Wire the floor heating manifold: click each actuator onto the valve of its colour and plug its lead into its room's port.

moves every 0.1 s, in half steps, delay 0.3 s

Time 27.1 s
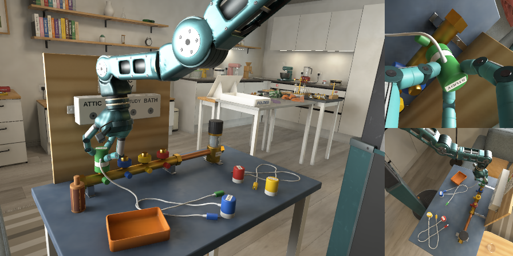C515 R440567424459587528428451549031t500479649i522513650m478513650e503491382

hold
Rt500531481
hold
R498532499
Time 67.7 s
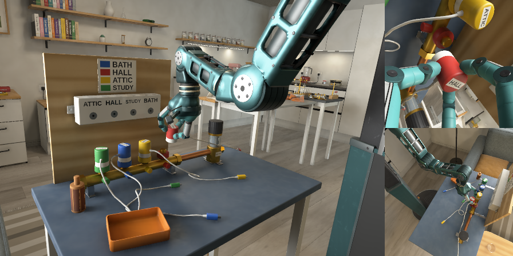C515 R483558454471584545452446569032t500479650i522512651m477513651e530508384

Ri452481459m548479457
Ri452481458m548479457
Rt500525487i452481458m548479457
Ri452481458m548479457
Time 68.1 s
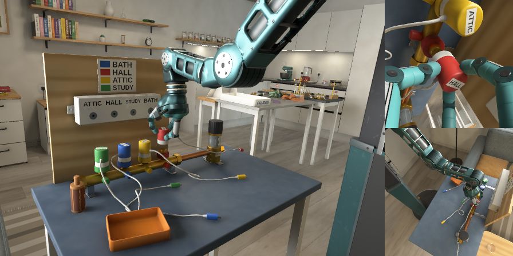C515 R480559457472587541451451572032t500479650i522512651m477513651e525501392

Ri452481458m548479457
R503500499i452481459m548479457
R513494486505500504500i452481458m548479456
R528488469511502506500i452481458m548479457
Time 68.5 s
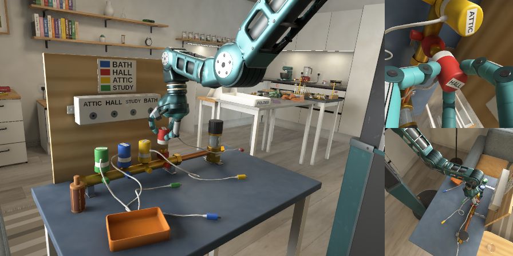C515 R480559457472587541451451571032t500479650i521512651m477513651e525501392

R546484454519502511500i452481458m548479457
R559480446527502514500i452481459m548479457
R574478441529502514500t500524487i452481458m548479457
R582476440526502511500i452481458m548479456
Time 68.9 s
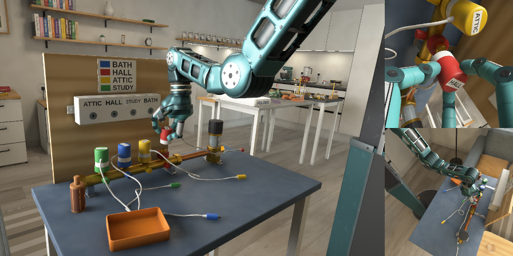C515 R487556450468580550454441566032t500479650i521512651m477513651e532510382

R584474440523504508500i452481458m548479456
R584474440520504505500i452481458m548479456
R586474441516504503500i452481458m548479456
R584474440514504503500i452481458m548479456
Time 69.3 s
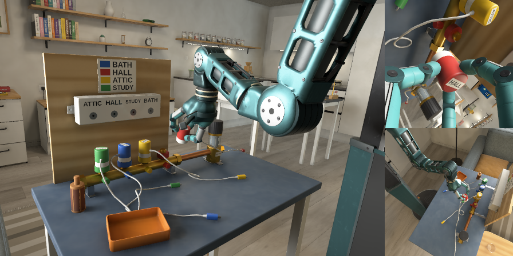C515 R502551439464569563460428556032t500479650i521512651m477513651e549520360

R582474435512504502500i452482458m548479456
R577474431508506501500i452482458m548479456
R552476423502508505500i452482458m548480456
R514478412496510511500i452482459m548480457
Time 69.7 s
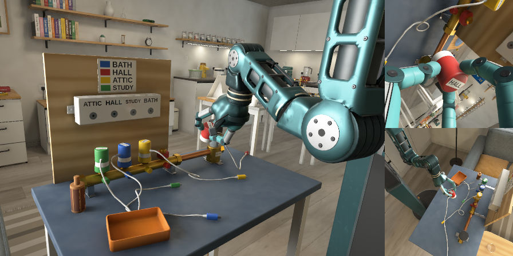C515 R520546426464561570463421549032t500479650i522512651m477513651e560522339

R471484414492508516500i452482459m548480457
R437492425489508519500i452482459m548480457
R418498438486506521500i452482458m548480456
R409500445484506522500t500523488i452482459m548480457
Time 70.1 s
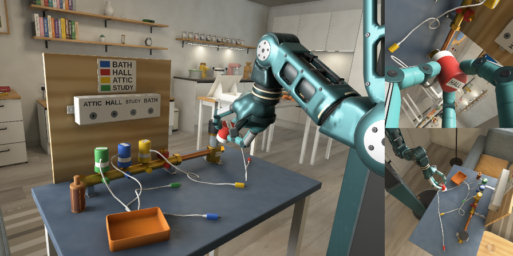C515 R524541408464560572472420552032t500479650i521512651m477513651e570518323

R406500448483506519500i452482459m548480457
R403500449481506517500i452482459m548480457
R402506464479506512500i452482458m548480456
R402514489478508509500i452482458m548480456
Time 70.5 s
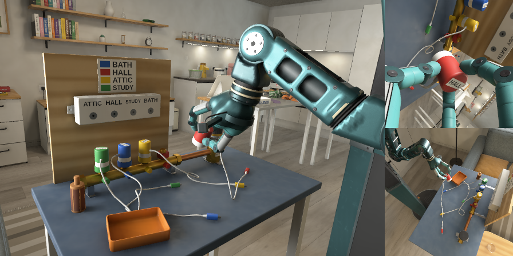C515 R505540395459561568487422562032t500479650i521512651m477513651e576519332

R426522531482508504500i452482459m548480456
R466528573488506498500i452482459m548480456
R499530599494504494500i452482459m548480456
R516530605496502492500i452482459m548480456
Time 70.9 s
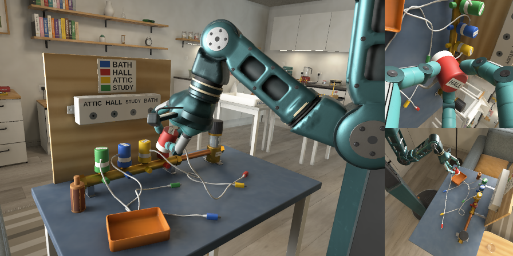C515 R486543393459567561496431573032t500479651i521512651m477513651e562522343

R523528603500502489500i452482459m548480456
R523528603498502487500i452482459m548480456
R517528603497502484500i452483459m548480456
R507526606495502483500i452483459m548480456
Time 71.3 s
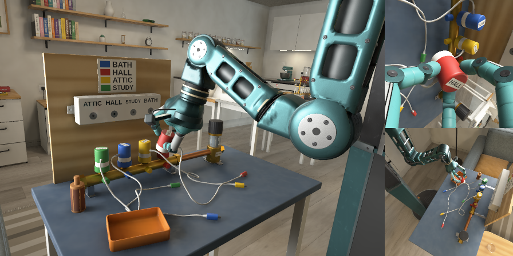C515 R489550415464572560494434575032t500479651i522512651m477513651e552522351

R493522606492502480500i452483458m548480456
R475518603488502479500i452483458m548480456
R459512594486502478500i452483459m548480456
R450508578486500480500i452483460m548480456
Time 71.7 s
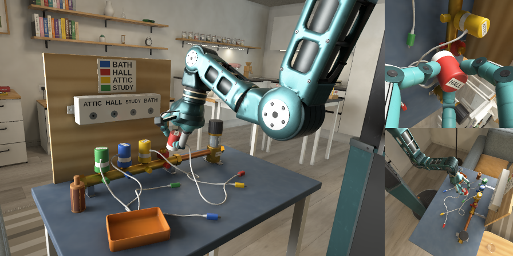C515 R490557440476579556485440579032t500479651i521512650m477513651e541518367

R456504554491500484500i452483460m548480456
R469502534495500490500i452483459m548480456
R484500516i452483459m548480456
R494498504t499522489i452483460m548480456
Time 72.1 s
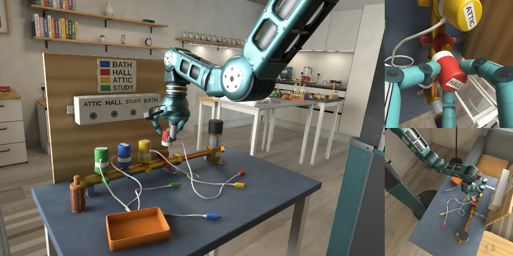C515 R482559454486586549479449583032t500479651i521512650m477513651e526504388

Ri452483460m548480456
Ri452483460m548480456
Ri452483459m548481456
Ri452483459m548481456
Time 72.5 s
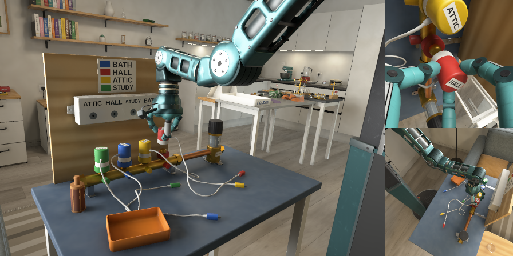C515 R480559456487587548478450584032t500478651i521512650m477513651e523500391

Ri452483460m548481456
R500506500499500497500i452483460m548481456
R500516500496500494500i452483460m548481456
R498520499498500495500i452483460m548481456
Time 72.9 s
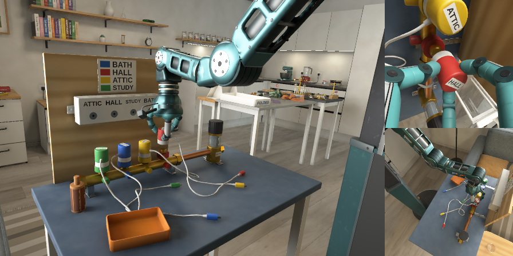C515 R480559457487587548478450584032t500478651i521512650m478513651e523500391

R498520499499500497500i452483460m548481456
R501518498i452483460m548481456
R500516500i452483460m548481456
R501518498i452483460m549481456
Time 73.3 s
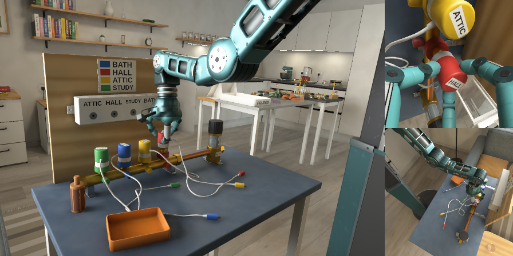C515 R480563456490588547477452585032t500478651i521512650m478513651e521498392

R500518500i452483460m549481456
R500520500i452483460m548481456
R501520498i452483460m549481456
R501526498i452482459m549481456
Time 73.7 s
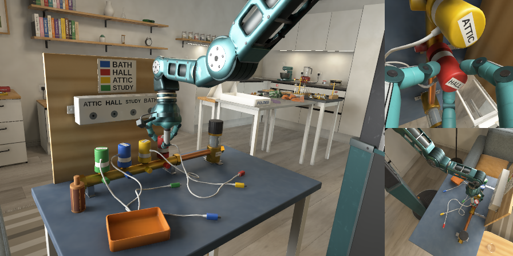C515 R480567457490588547477452585032t500478651i521512650m477513651e521498393

R501534498i452483461m549481457
R501534498t500534477i457475463m544475463
R501534498
hold
